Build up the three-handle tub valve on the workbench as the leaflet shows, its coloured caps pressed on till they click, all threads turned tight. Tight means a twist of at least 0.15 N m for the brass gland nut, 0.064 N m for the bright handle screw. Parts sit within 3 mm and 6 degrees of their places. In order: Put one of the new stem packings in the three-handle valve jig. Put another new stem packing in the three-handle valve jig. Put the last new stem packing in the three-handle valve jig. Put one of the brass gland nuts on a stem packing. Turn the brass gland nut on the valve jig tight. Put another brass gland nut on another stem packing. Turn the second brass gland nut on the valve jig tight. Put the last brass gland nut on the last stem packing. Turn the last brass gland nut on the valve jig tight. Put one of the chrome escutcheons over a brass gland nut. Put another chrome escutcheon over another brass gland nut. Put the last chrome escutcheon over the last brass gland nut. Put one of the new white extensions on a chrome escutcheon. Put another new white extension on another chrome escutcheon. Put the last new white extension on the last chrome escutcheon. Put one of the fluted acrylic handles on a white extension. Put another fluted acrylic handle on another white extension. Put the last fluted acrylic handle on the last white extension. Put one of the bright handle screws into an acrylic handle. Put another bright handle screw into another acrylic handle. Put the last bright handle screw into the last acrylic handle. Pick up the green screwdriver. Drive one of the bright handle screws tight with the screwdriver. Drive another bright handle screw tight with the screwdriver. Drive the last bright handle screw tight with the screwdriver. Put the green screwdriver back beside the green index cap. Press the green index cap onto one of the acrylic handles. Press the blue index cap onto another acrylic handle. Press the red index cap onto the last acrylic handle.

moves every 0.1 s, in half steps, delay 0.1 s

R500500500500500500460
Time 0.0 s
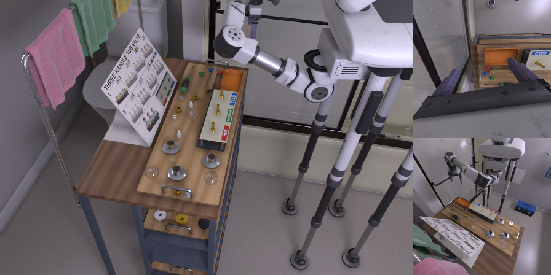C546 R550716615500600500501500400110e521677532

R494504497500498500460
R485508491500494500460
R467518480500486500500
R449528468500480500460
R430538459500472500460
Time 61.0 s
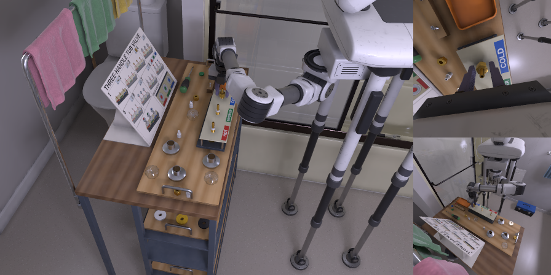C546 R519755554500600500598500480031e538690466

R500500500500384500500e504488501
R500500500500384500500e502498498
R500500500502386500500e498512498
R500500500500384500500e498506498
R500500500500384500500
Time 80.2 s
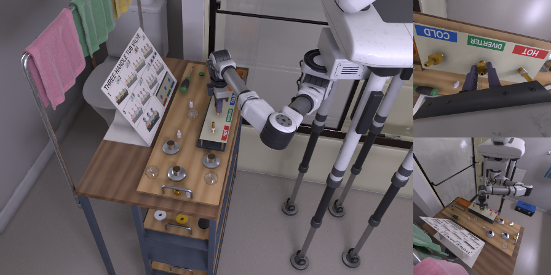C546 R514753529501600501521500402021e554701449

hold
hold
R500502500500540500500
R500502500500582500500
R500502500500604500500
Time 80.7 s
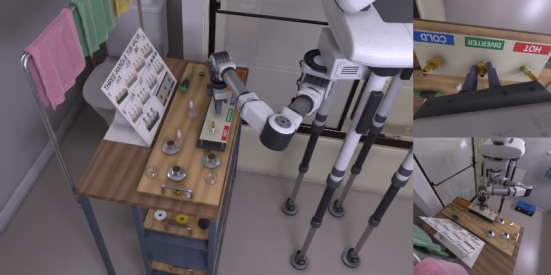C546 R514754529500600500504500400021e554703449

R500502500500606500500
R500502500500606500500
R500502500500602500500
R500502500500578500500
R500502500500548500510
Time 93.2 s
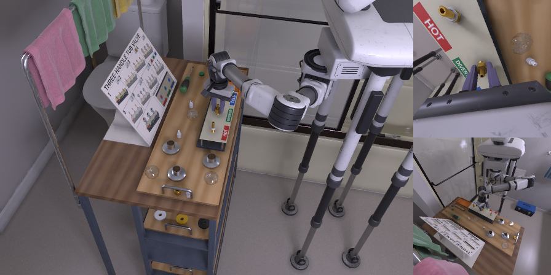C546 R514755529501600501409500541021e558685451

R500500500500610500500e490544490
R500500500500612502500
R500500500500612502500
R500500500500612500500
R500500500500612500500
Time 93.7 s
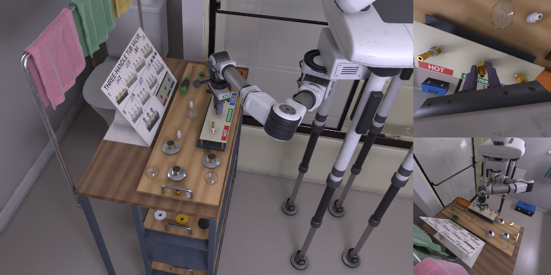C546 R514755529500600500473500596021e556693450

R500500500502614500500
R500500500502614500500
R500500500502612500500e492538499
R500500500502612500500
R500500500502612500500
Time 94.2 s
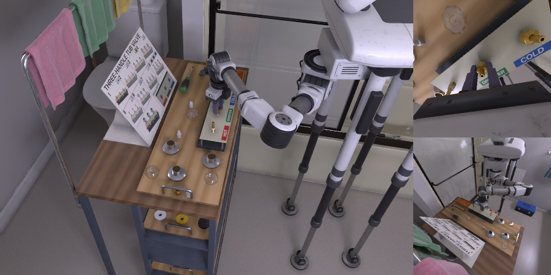C546 R514755529501600500565500576021e554701449

R500500500502614500500
R500500500500614500500
R500500500500612500500
R500500500502612500500e502496500
R500500500502612500500
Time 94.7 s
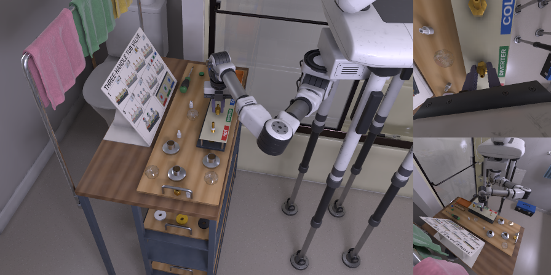C546 R514755529500600500599500488021e553708449

R502500500500614500500
R502500500500614500500
R502500500500614500500e502492498
R502500500500612500500e504480499
R502498500500612500500
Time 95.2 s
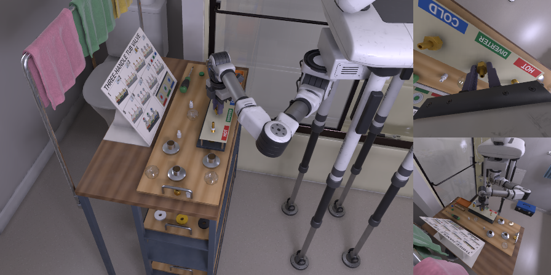C546 R514755529501600500544500410021e553709449

R502498500502612500500
R502498500502614500500e502502498
R502498500500614500500e505484497
R502498500500608500500
R502498498500580500500
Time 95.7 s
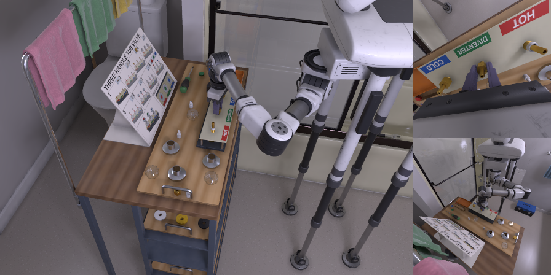C546 R514755529500600500450500413021e553708449

R502498498500548500510
R502498498500522500500
hold
hold
hold
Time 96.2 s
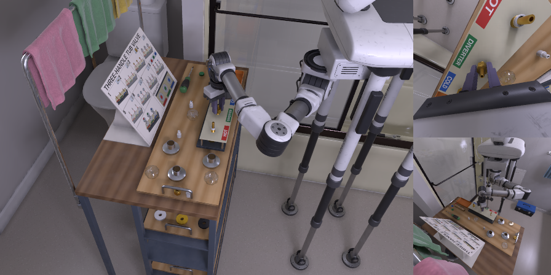C546 R514755529500600500419500441021e552709449

R500500500
R498500502500492500500
R498500502500454500500
R500500500500414500500
R500500500500390500500
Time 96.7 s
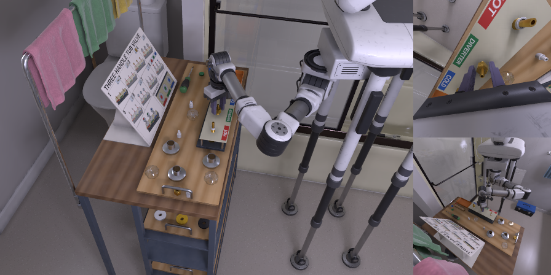C546 R514755529500600500427500432031e553708449

R500500500500386500500
R500500500500384500500
R500500500500384500500
R500500500500384500500
R500500500500386498500
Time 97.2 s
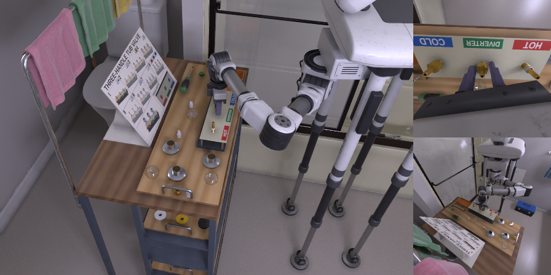C546 R514755529500600500516500401031e554701449

R502500500500386498500
R500500500500384500500
R500500500500384500500
R500500500500384500500
R500498500500386500500
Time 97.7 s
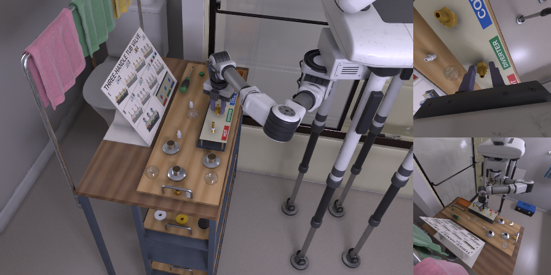C546 R514755529501600500592499461031e556693450

R500498500500386500500
R500500500500384500500e504488503
R500500500500384500500e502496500
R500500500500384500500e502494502
R500500500500386500500e500500500
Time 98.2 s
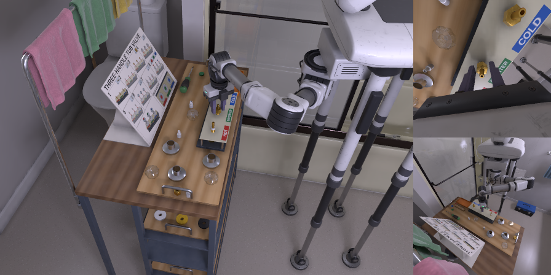C546 R514755529500600500582500557031e558687451

R500500500500386500500
R500500500500384500500e498508498
R500500500500384500500e498504502
R500500502500384500500e500500500
R500500500500384500500e500500500
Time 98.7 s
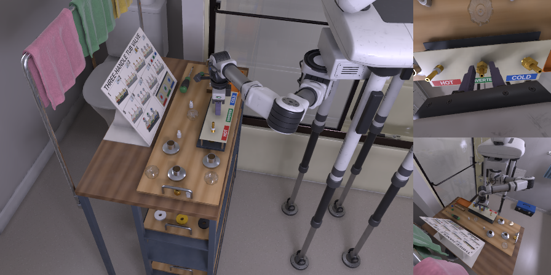C546 R514755529500600500496500600031e558687451

R500500500500384500500e500498500
R500500500500386498500e496510497
R500500500500392498500e498504500
R500500500500430500500
R500500498498470500500
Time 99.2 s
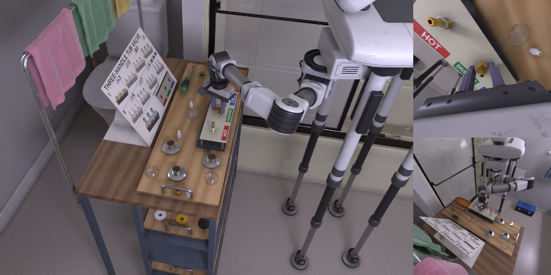C546 R514755529501600501414500551031e558687451

hold
R500500500500500500494
hold
hold
hold
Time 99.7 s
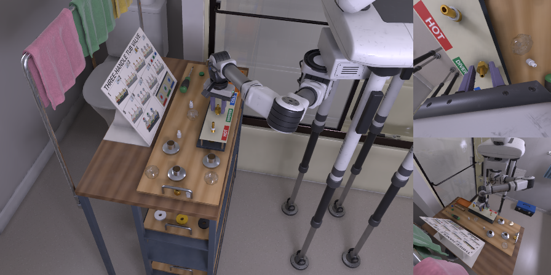C546 R514755529500600500408500539031e558686451

hold
R500500500500500500494
hold
R500500500500500500494
hold
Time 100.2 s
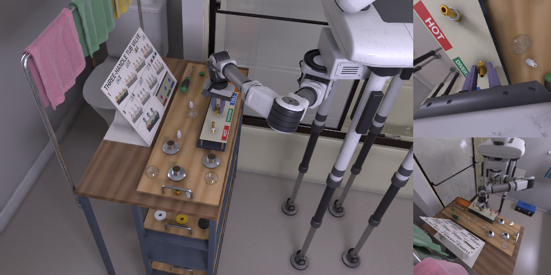C546 R514755529500600500408500539021e558686451

hold
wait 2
R500500500500544500500
R500500500500588500500
R500500500500612500500e489544492
R500500500500612500500
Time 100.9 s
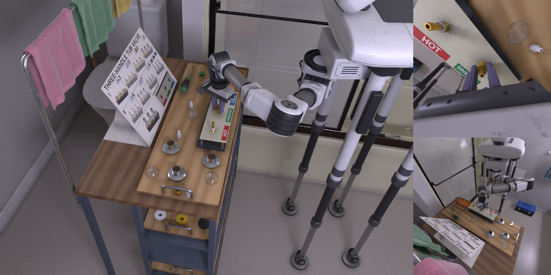C546 R514755529500600500430500571021e557689450

R500500500500614500500
R500500500500614500500
R500500500502614500500
R500500500502614500500
R500500500500614500500
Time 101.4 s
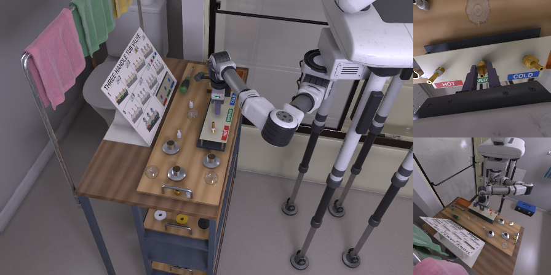C546 R514755529501600500521500598021e555698449

R500500500500612500500e492538497
R500500500502612500500
R500500500502614500500
R500500500502614500500
R500500500500614500500
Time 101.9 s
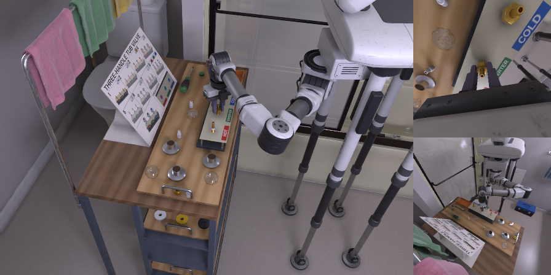C546 R514755529500600500593500536021e553707449

R500500500500614500500e500496500
R500500500500614500500e502486500
R500500500500612500500
R502500500502612500500
R502500500502614500500e502498500
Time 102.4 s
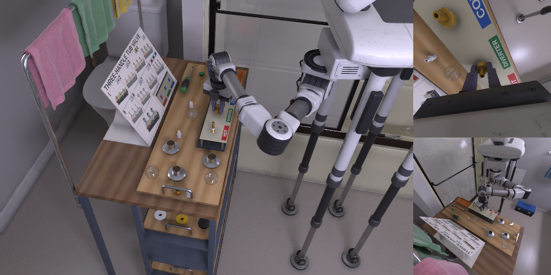C546 R514755529500600500582500442021e553708449

R502500500500614500500e505486497
R502500500500614500500
R502500500500614500500
R502500500500614500500e502492498
R502498500500614500500
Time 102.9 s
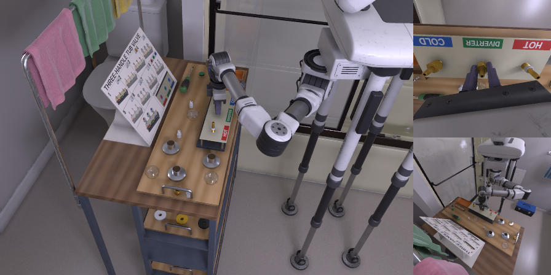C546 R514755529500600500496500400021e553709449

R502498500500614500500
R502498498500608500500
R502498498500580500500
R502498498500548500510
R502498498500522500500
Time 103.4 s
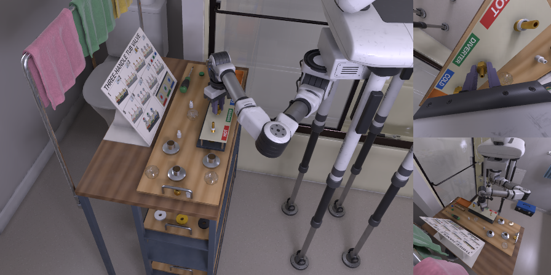C546 R514755529500600500423500437021e552711449

hold
hold
hold
R500500500
R500502502500492500500
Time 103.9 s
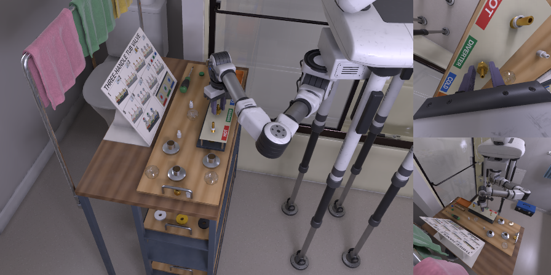C546 R514755529500600500419500441031e552711449

R500500502500456500500
R500500500500414500500
R500500500500390500500
R500500500500384500500e509466498
R500500500500384500500
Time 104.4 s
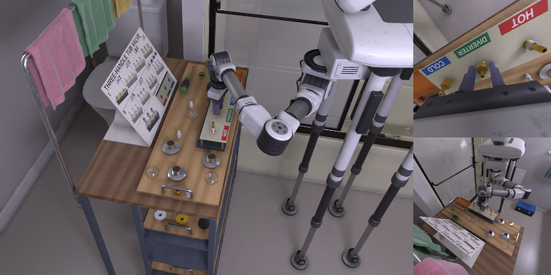C546 R514755529500600500465500406031e553708449

R500500500500384500500
R500500500500386500500
R500498500500386500500
R500500500500384500500
R500500500500384500500
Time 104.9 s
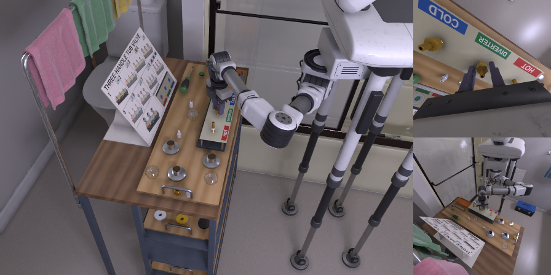C546 R514755529500600500561500420031e554700449

R500500500502384500500
R500498500502386500500
R500500500500386500500
R500500500500386498500
R500500500500384500500
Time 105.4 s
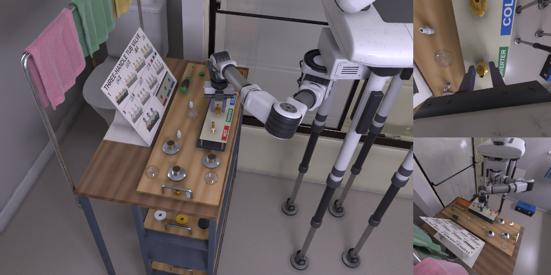C546 R514755529500600500600500509031e557691450

R500500500500384500500e504488503
R500500500500384500500e502494502
R498500502500384500500e502492500
R500498500500384500500e500500500
R500500500500386500500
